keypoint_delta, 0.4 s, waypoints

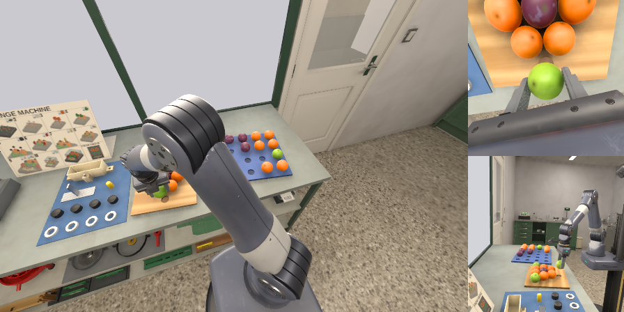R -298 616 354, -4 100 8, 92 0 38, 53. Base. Camera 703, 0 75 66, 100 0 0

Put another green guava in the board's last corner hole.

R501543502502499501494500498 B500500500
